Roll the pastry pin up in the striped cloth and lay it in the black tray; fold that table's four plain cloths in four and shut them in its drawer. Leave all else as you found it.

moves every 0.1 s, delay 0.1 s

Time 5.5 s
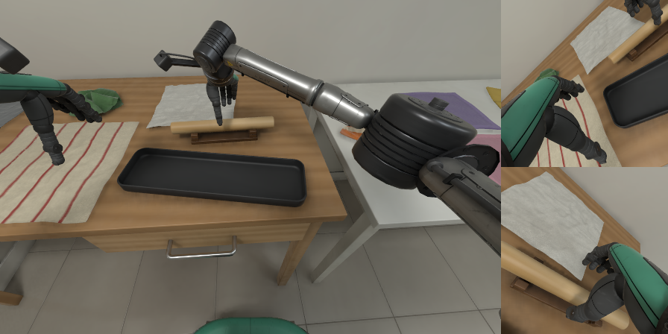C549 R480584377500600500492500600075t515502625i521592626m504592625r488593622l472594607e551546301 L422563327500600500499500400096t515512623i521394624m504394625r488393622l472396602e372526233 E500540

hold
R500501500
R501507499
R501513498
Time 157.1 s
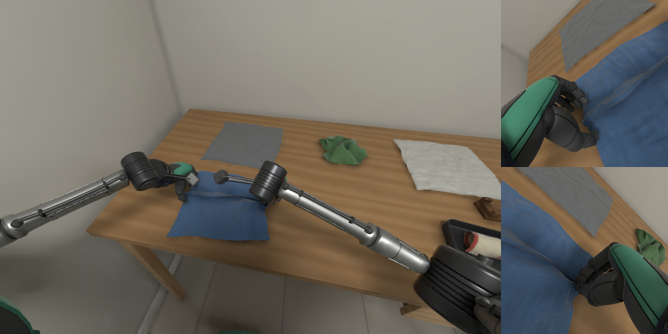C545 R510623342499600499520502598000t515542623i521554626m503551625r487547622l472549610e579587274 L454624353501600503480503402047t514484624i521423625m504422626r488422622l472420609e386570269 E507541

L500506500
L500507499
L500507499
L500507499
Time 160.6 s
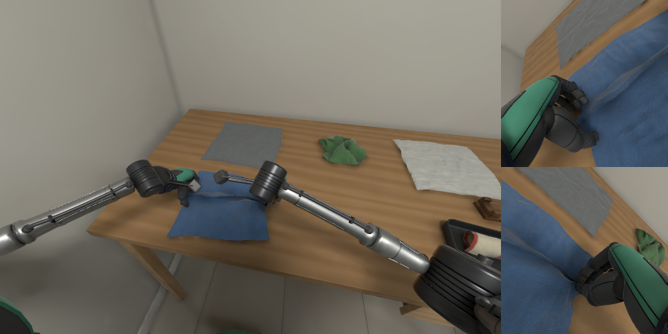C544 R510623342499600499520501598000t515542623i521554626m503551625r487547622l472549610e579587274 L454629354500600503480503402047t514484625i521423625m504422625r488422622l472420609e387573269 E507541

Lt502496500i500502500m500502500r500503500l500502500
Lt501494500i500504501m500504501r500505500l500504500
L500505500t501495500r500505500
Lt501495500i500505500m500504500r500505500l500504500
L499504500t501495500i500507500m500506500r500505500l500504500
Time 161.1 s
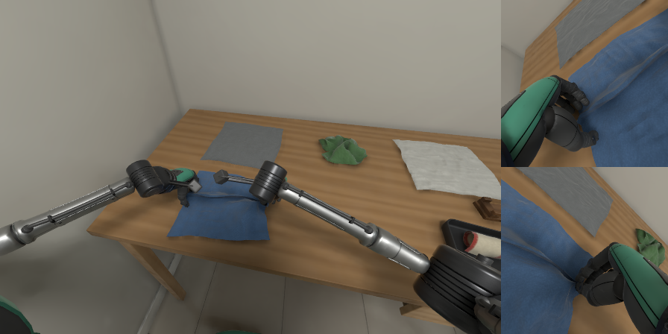C544 R510623342499600499520501598000t515542623i521554626m503551625r487547622l472549610e579587274 L454629353500600503480503402042t514483625i521426626m504426626r488427622l472423609e387573269 E507541

Lt501494500i500507500r500505500l500504500
Li500506500m500505500r500505500l500504500
Lt501494500i500507500m500505500r500505500l500505500
L500505500t501493500i500507500m500505500r500505500l501505500
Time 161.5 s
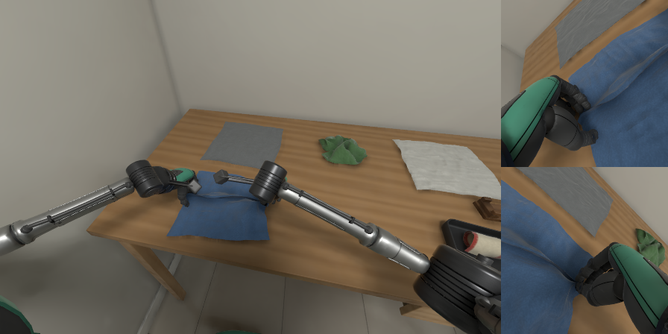C544 R510623342499600499520501598000t515542623i521554626m503551625r487547622l472549610e579587274 L454629353500600503480503402033t514481625i521434626m504433625r488433622l472429609e387572269 E507541

Lt501493500i500507500m500505500r500505500l501506500
Lt501492500i500507500m500505500r500505500l500506500
L499505501t501497499i500507499m500505499r500505500l500506500
Li500508499m500505500r500505500l500506500
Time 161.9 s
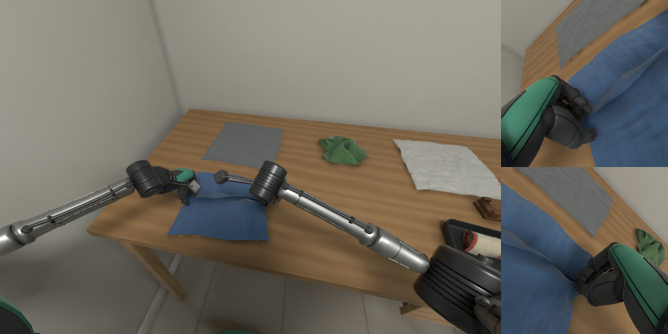C544 R510623342499600499520501598000t515542623i521554626m503551625r487547622l472549610e579587275 L454629353500600503480503402021t514477625i521443626m504439626r488440622l472436610e387573269 E507541

Li500507499m500505500r500505500l500506500
L499504500i500505499m500505500r500505500l500506500
Lt501498500i500505499m500505500r500505500l500506500
Lm500505500r500505500l500506500
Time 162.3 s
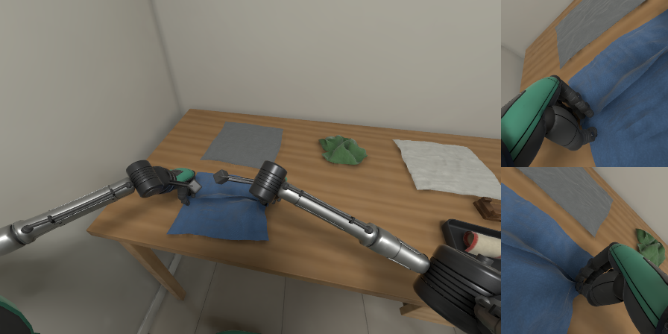C544 R510623342499600499520501598000t515542623i521554626m503551625r487547622l472549610e579587274 L454630353501600503480503402015t514478624i521450625m504445625r488446622l472444610e387573269 E507541

L500505500m500505500r500506500l500506500
Lm500505499r500505500
Lt501490499i500502499m500502499
Lt502476494i499509496m500504497
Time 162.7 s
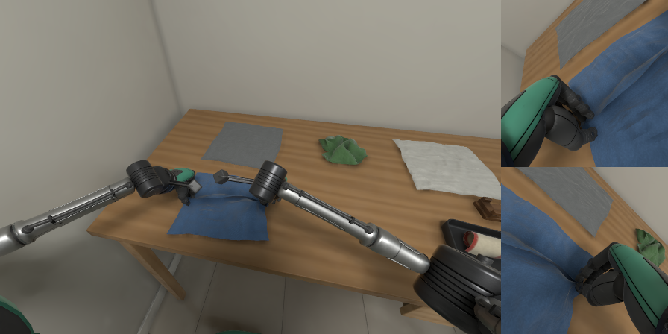C544 R510623342499600499520501598000t515542623i521554626m503551625r487547622l472549610e579587274 L454630354501600503480503402012t514479624i521453625m504451625r487452622l472450610e387573269 E507541

Lt504464488i498515492m500507496
Lt504467487i498515492m500508496
Li498516492
Lt504467486m501507497
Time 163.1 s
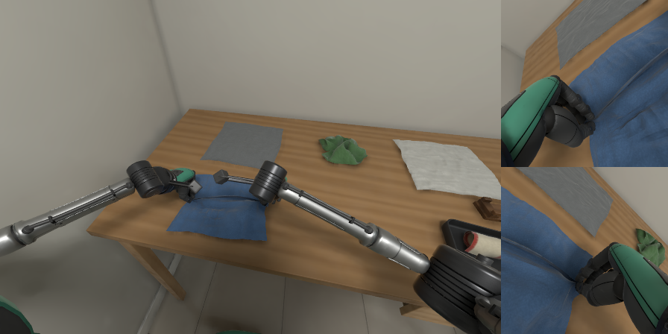C545 R510623342499600499520501598000t515542623i521554626m503551625r487547622l472549610e579587274 L454630354501600504480504402000t515468623i521455624m503455623r488453622l472450610e387573269 E507541

Lt504466485m502507497
hold
Lt504465484
L498506499
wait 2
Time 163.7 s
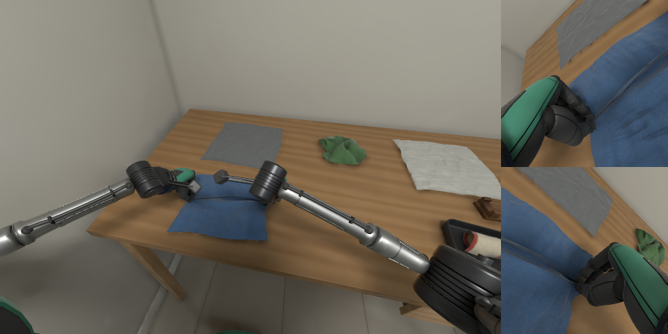C544 R510623342499600499520501598000t515542623i521554626m503551625r487547622l472549610e579587274 L454629354501600504480504402000t515468624i521455624m504456624r488453622l472450610e387573269 E507541

L499505499
hold
hold
hold
L499506499
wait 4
L499505499
hold
hold
hold
L499503499
R500499501 L499501499
R500498501 L499497500
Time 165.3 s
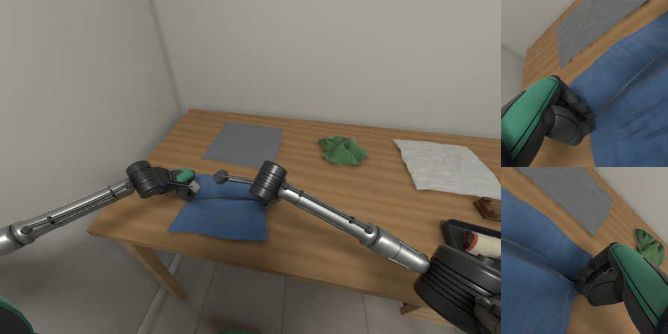C545 R510623342499600499520502598000t515542623i521554626m503551625r487547622l472549610e579587274 L454629353501600504480504402000t515468624i521455624m504455624r488453622l472450610e387573268 E507541

R500496500 L499493500t504465484
R500496499 L499489500
R500496499 L500486499
R500496500 L500487499
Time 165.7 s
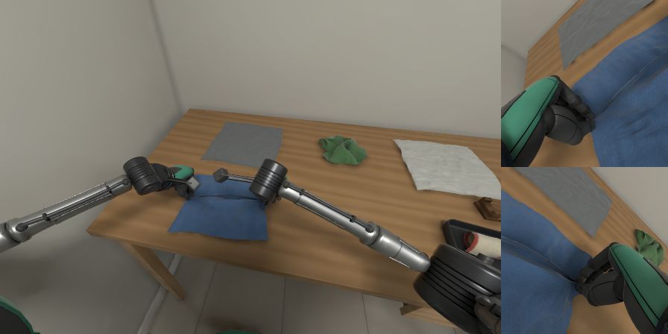C545 R510622342500600499520502598000t515542623i521554626m503551625r487547622l472549610e579587274 L454625353501600504480504402000t515467624i521454624m504456624r488453622l472450610e387571268 E507541

R500496500 L500489500
L500491501
R500499500 L500493500
R500499500
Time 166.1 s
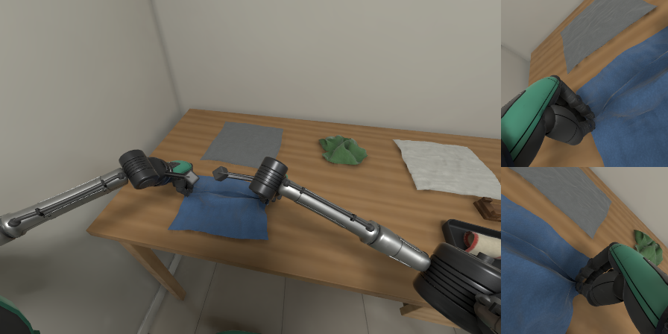C545 R510621342499600499520502598000t515542623i521554626m503551625r487547622l472549610e579587275 L454621353500600503480503402000t515467624i521454624m504456624r488453622l472450610e386570269 E507541

R500499500
hold
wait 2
R500497500 L500497500
R500494500 L500494500
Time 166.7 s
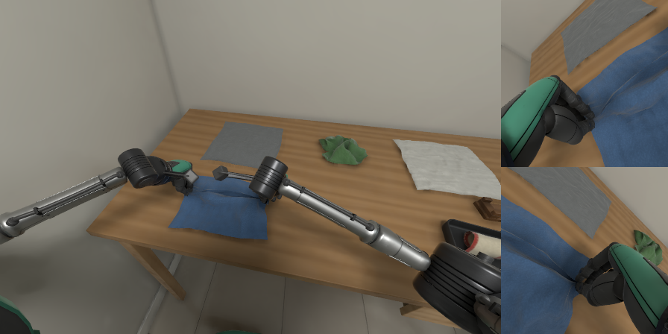C545 R510620342499600499520502598000t515542623i521554626m503551625r487547622l472549610e579586275 L453621353500600503480503402000t515466624i521453625m504456623r488453622l472450610e386569269 E507541

R500490500 L500490500
R500488499 L500487500
R500484499 L500484500
R500481500 L500482500
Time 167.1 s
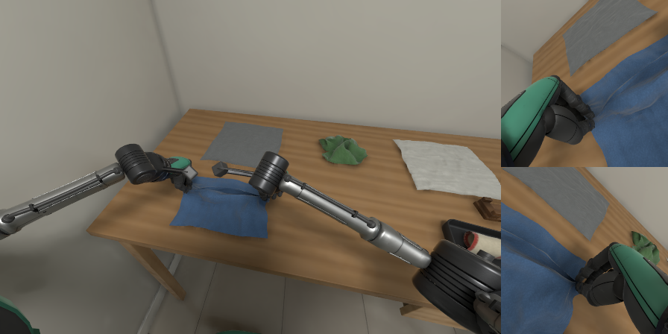C545 R510616342499600499520502598000t515542623i521554626m503551625r487547622l472549610e579585276 L454617353501600504480504402000t515466624i521453625m504456623r488453622l472450610e385568269 E507541

R502479499e502492507 L500480499
R503479497 L502478498
R506479495 L505478496499501500500
R508480494 L507479494498501500500
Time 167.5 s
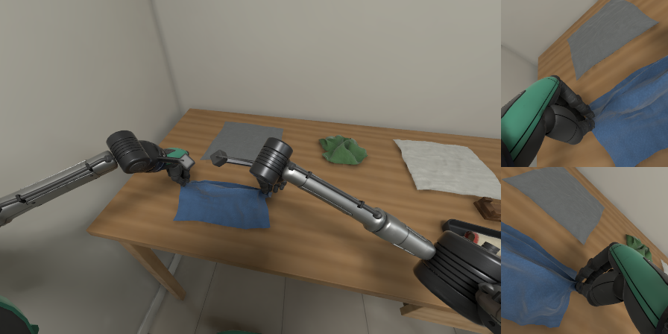C545 R511607341499600499520501598000t515542623i521554626m503551625r487547622l472549610e580582278 L454608352501600503480503402000t515466624i521453625m504456623r488453622l472450610e385565270 E507541

R509482493501500499500 L508481493498500500500
R509484493 L509483493
R507487493 L508486494499500500500
R506489495 L507489495
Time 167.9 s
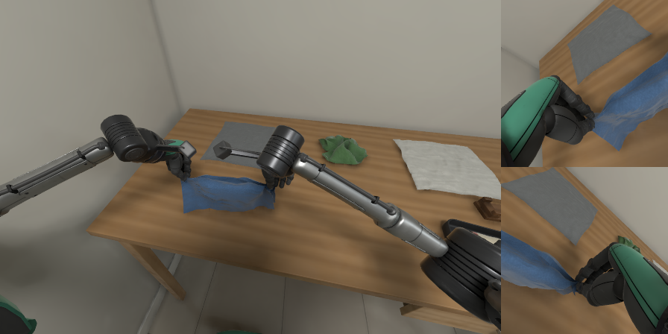C545 R515600338500600500520500598000t515542623i521554626m503551625r487547622l472549610e582581278 L457600350501600502480502402000t515466624i521453625m504456623r488453622l472450610e386565273 E507541

R505492496500500500500 L505491497499500500500
R504494497 L503494497
L502497498499500500500
hold
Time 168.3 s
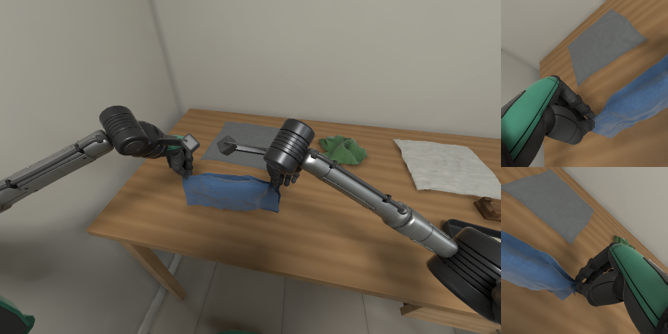C545 R517597336500600500520500598000t515542623i521554626m503551625r487547622l472549610e584581277 L459597348501600500480500402000t515466624i521453625m504456623r488453622l472450610e386565274 E507541

L500499500
hold
hold
hold
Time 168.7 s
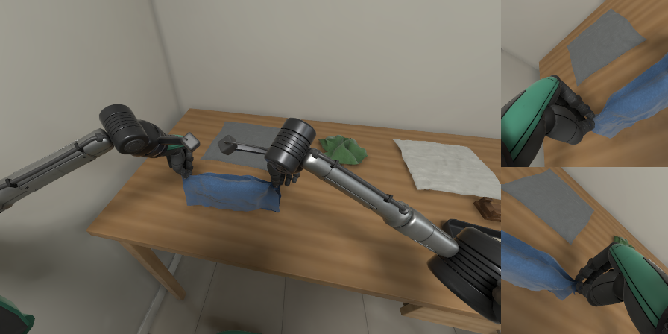C545 R517597336500600500520500598000t515542623i521554626m503551625r487547622l472549610e584581277 L459597348501600500480500402000t515466624i521453625m504456623r488453622l472450610e386565274 E507541

L500500500
hold
hold
hold
